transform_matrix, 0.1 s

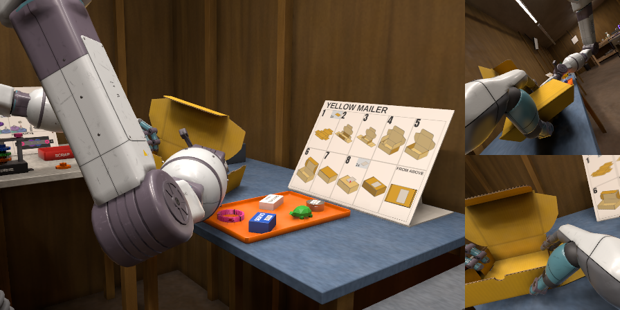R 612 -104 53, 25 83 -50, 96 -25 7, 95, tips 21 5 156, 32 113 157, 4 127 154. L 621 103 93, -8 -65 -76, 10 75 -65, 64, tips 22 -16 153, 29 -100 154, 6 -100 154. Base. Camera -427 -907 362, 83 53 -19, 54 -84 0
right matrix: 0.066 0.965 0.255 0.612 0.496 -0.254 0.830 -0.104 0.866 0.071 -0.495 0.053; gripper: 0.095; thumb: 0.021 0.005 0.156; index: 0.032 0.113 0.157; middle: 0.004 0.127 0.154
left matrix: -0.992 0.100 -0.081 0.621 0.129 0.750 -0.649 0.103 -0.004 -0.654 -0.756 0.093; gripper: 0.064; thumb: 0.022 -0.016 0.153; index: 0.029 -0.100 0.154; middle: 0.006 -0.100 0.154
base: 0.000 0.000 0.000

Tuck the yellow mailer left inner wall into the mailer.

right matrix: 0.077 0.967 0.243 0.612 0.491 -0.249 0.835 -0.103 0.868 0.055 -0.494 0.050; gripper: 0.080; thumb: 0.022 0.010 0.157; index: 0.030 0.113 0.157; middle: 0.006 0.120 0.155
left matrix: -0.992 0.101 -0.081 0.622 0.129 0.750 -0.649 0.103 -0.004 -0.654 -0.756 0.093; gripper: 0.067; thumb: 0.022 -0.014 0.153
